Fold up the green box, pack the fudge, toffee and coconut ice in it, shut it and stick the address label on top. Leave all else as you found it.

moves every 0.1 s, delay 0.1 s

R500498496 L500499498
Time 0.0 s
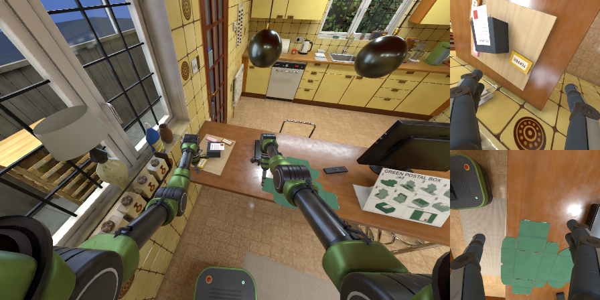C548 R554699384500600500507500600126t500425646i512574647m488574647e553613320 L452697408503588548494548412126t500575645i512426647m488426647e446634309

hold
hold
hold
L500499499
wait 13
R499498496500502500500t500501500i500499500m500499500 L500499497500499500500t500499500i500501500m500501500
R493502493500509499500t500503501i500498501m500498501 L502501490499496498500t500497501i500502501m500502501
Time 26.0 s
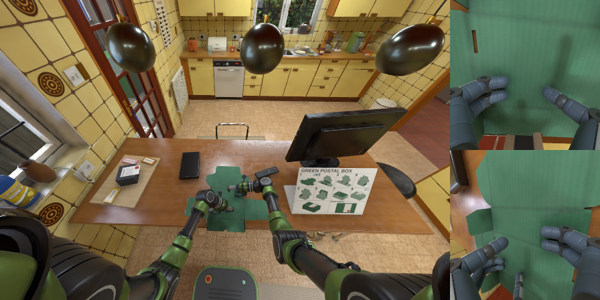C547 R507723365443581517582557505046t500467629i512531631m488532631e552651278 L490730337501600507600499494048t500533630i512469631m488468631e444659254

Rm500501500 Lt500504502
hold
Rm500500499 Lm500498503
R505495499499500498500
R513486499497501494500 Lm500498502
R520480500495501490500t500502500i500499500m500499500
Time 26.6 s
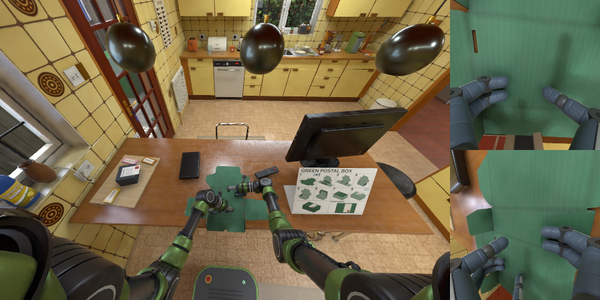C547 R507723365443580517582557506046t500467629i512531631m488532631e552651278 L490730337501600507600499495048t500533630i512469631m488468631e444659254

R523481501492501487500t500501500 Lt500503502
R523486502490501485500m500499500 Lm500499502
R522493503487501483500t500504499i500497499m500497499
R521497504486501482500t500506498i500495499m500495499
R519499505486500482500t500508497i500494498m500494498 Lt500503502m500500502
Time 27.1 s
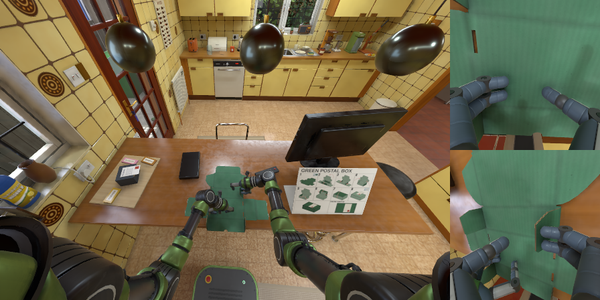C547 R516717365458590508591542499044t500469629i512529631m488530630e553652277 L490730337501600507600499494048t500533630i512469631m488468631e444659254

R517501504486500483500t500505498m500496499
R515501504486499484500t500499502i500500501m500500501
R512502503487499485500t500500501i500499501m500499501 Lt500502502
R509503503487498486500t500500502m500498501 Lm500501502
R506504503487498486500t500504501i500496501m500496501
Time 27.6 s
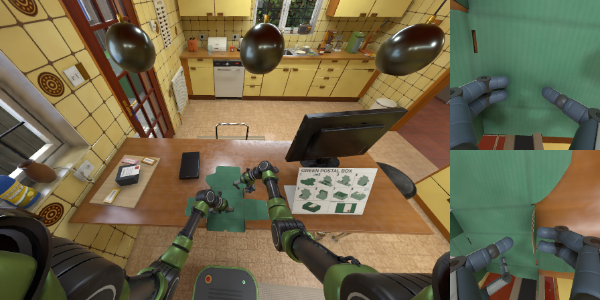C547 R524717366480597489598519493034t500474628i512525630m488526630e552647287 L490730337501600507600499494048t500533630i512469631m488468631e444659254

R505504503487497486500m500496501
R504504502490498488500t500501500i500499500m500499500
Rt500504499i500497499m500497499 Lt500502501
R501501500497499496500t500501499i500499499m500499499 Lm500502502
Rt500504499i500497499m500497499 Lt500501501
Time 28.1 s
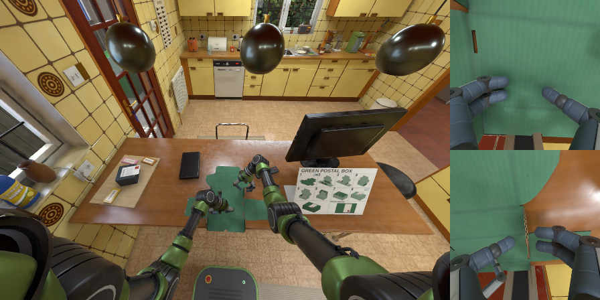C547 R526719367497596474600501494027t500478629i512522630m488522630e549639298 L490730336501600507600499494048t500533630i512469631m488468631e444659253

R500499499t500504501i500496501m500496501
Ri500496501m500496501
Rt500504501i500496501m500496501
Rt500505500i500495500m500495500 Lt500500502m500502502
Rt500505500i500495500m500495500
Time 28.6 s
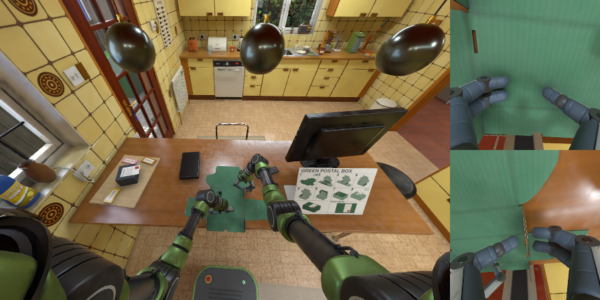C547 R526719366499596472600500495017t500483630i512517631m488518631e549638299 L490730337501600507600500494048t500533629i512469631m488468631e444659254

Rt500505500i500495500m500495500
Rt500505500i500495500m500495500 Lm500503501
R500500500t500505500i500495500m500495500 Lt500500501
Rt500505500i500495500m500495500
Rt500504500i500495500m500495500 Lm500503501
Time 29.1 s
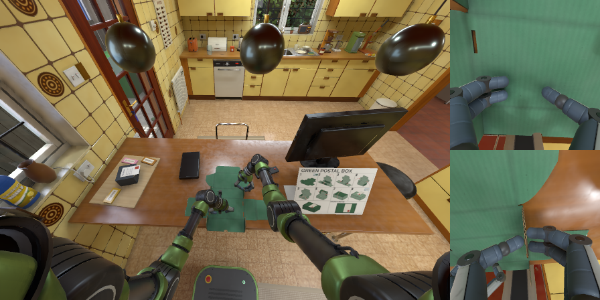C547 R526719366499596472600500495002t500491629i512510631m488511631e549638299 L490730337501600507600499494047t500533630i512469631m488468631e444659254

Rt500501499i500499499m500499499
Rt500503497i500497498m500498498 Lt500500501
Rt500506495i500496496m500496496 Lm500503501
Rt500507495i500495497m500495497
Ri500495497 Lt500499502
hold
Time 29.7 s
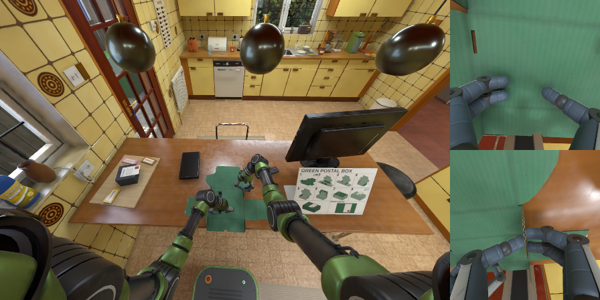C547 R526719366499596472600500495000t500493629i512508630m488508630e549638299 L490730337501600507600499494046t500532629i512469631m488469630e444659254

Rt500506497
hold
R500498500
R499498500
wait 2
R499496497508500500500
R499494493515500500500
R499492488521500499500 Lm500501502
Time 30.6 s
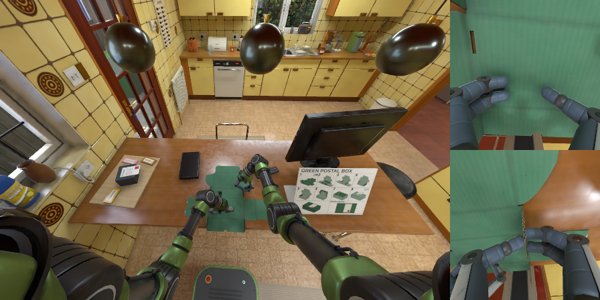C548 R526719366499597476600500495000t500493629i512508631m488509631e549639297 L490730336501600507600499494045t500532630i512469631m488470630e444659253

R500492485524500499500
R500493485524500499500 Lm500500502
R499494485524500499500 Lt500501501
R499495485524500499500
R499496484525500499500 Lm500499501
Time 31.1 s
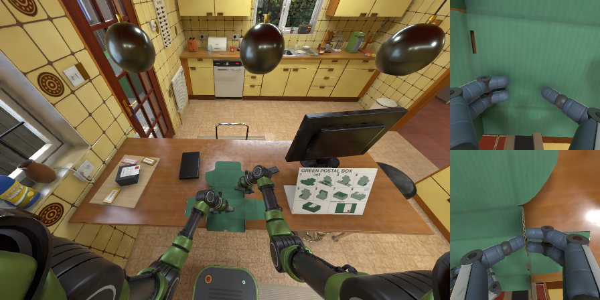C547 R526716362500600509600500495000t500493629i512508631m488509630e549653273 L490730336501600507600499494045t500532630i512469631m488470631e443659253

R499497483525500499500
R499498483525500499500
R499499484525500498500 Lm500498502
R499500484525500498500
R499501484525500499500 Lm500498502
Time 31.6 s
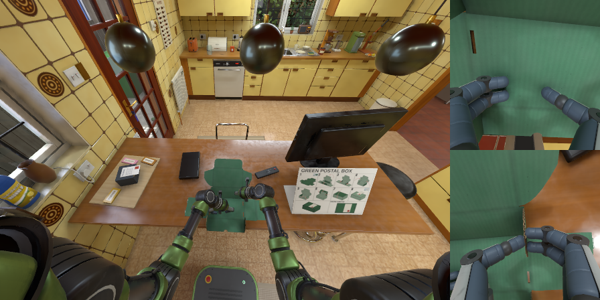C547 R525715357502591542600500495000t500493629i512508631m488509630e551659249 L490730337501600507600499494045t500532629i512469631m488470630e443659254

R499502484524500499500 Lt500501502
R499503484523500499500 Lm500497502
R499505484521500499500
R500506484515501499500
R500507485
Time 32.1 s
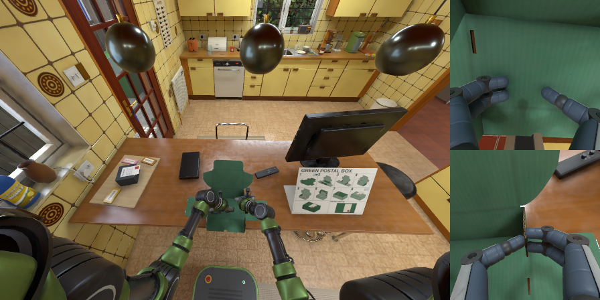C547 R525716352503573568600500495000t500493629i512509631m488508630e553659231 L490730337501600507600499494045t500532629i512469631m488470630e443659254

R499508485 Lm500497503
R499509486 Lt500501503m500496503
R499511486
R499512487
R499513488
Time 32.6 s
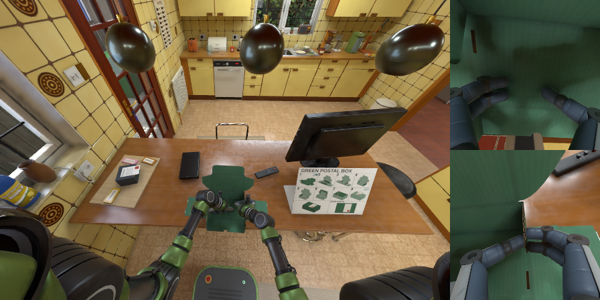C547 R525719348504569572600500494000t500493629i512508630m488508631e554658225 L490730337501600507600499494045t500532630i512469631m488470631e444659254

R499514489 Lt500502502m500496502
hold
hold
Lm500495502
hold
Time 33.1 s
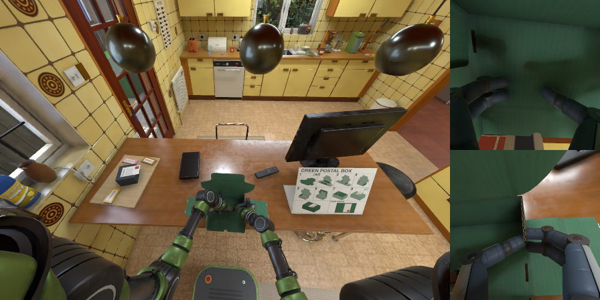C547 R525721345504569572600500494000t500493629i512508630m488508630e555657223 L490730337501600507600499494045t500532630i512469631m488470631e444659254

hold
R499506498497499500500 Lt500503502
R499508497495499500500 L496505498
R499508497 L493491495504499501500
L490476490509500501500
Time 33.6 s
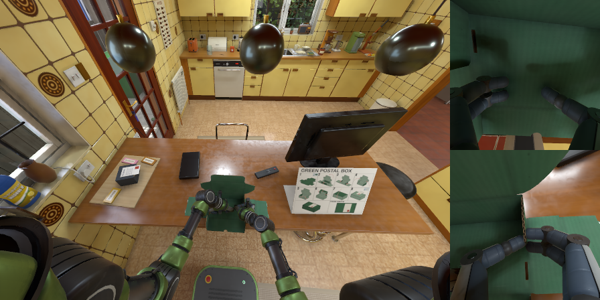C547 R525722344503571570600500495000t500493629i512508629m488508630e554657223 L490730337501600507600499494047t500533630i512469631m488469631e443659254

L486466486515500500500m500498501
L483462484519500499500t500496498i500503499m500504498
L480468482522500499500t500497498i500501500
L478473482523500499500t500496499i500503499m500504499
L478478483523500499500t500499499i500500501
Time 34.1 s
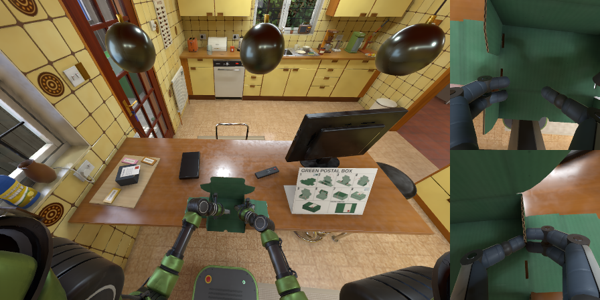C547 R525723344503572570600500495000t500493629i512508630m488508630e555658223 L484718331502596530600500494045t500532630i512471630m488469631e438659237

L478482483523500499500t500498500i500501501m500503500
Rt500506495i500496499 L480487484523500499500t500497499i500501500m500502499
L481492485523500499500t500497500i500503500m500504500
L483499485524500499500t500496499i500503499m500503499
L485505486524500499500t500492497i500506498m500506498
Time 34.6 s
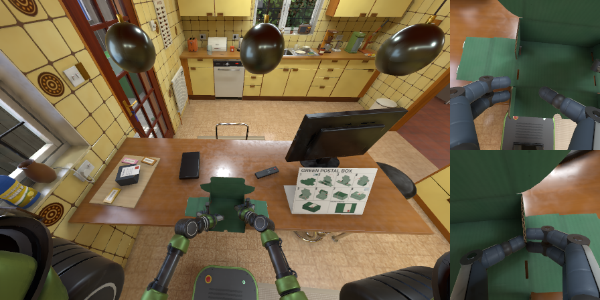C547 R525723344503572570600500495000t500493628i512508630m488508630e555658223 L476711326504581558600500494039t500528629i512473631m488472631e431653215

L486511487524500499500t500499500i500501500m500501500
L488516489524499498500t500494498i500505499m500505499
L491521492523499499500t500499502i500502501m500502501
L493525495520499500500t500498501i500504501m500504501
L495519498514499500500t500495498i500504499m500504499
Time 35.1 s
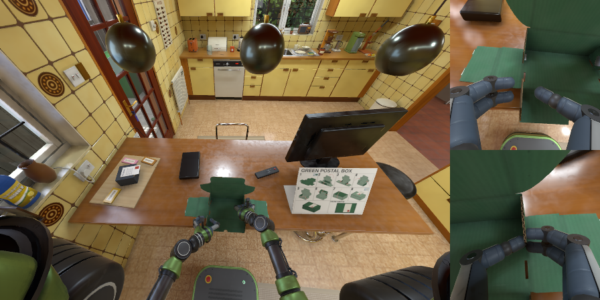C547 R525723344504572569600500495000t500493628i512508630m488508630e555658223 L472716322506558581600499494028t500522628i512478630m488477630e428647204

L497511500t500499500i500502500m500502500
Lt500495498i500503499m500503499
Lt500498502i500503501m500503501
Lt500497502i500504501m500504501
Lt500497502i500504501m500504501
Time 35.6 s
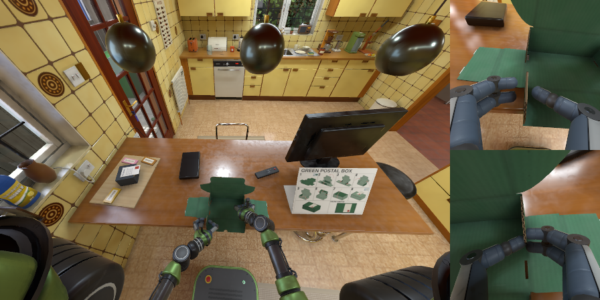C547 R525723344504572569600500495000t500493628i512508630m488508630e555658223 L470720322505550586600500495019t500518628i512482630m488481630e428648205

Lt500496500i500505500m500505500
Lt500495500i500505500m500505500
Lt500495500i500505500m500505500
Lt500495500i500505500m500505500
Lt500495500i500505500m500505500
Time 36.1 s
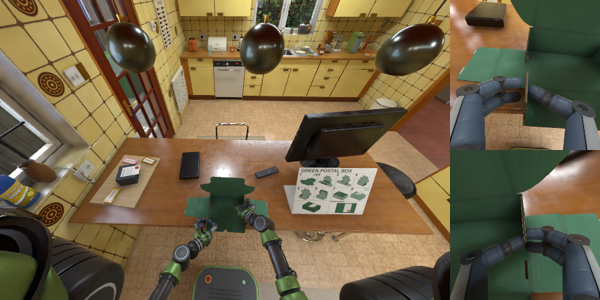C547 R525723344504572569600500495000t500493628i512508630m488508630e555658223 L470720322505550586600500495007t500512630i512488631m488488631e428648205

Lt500495500i500505500m500505500
Lt500497500i500502500m500505500
Lt500499499i500501499m500500499
Lt500492494i500506496m500505497
Lt500486488i500512492m500510493
Lt500482485i500515490m500514491
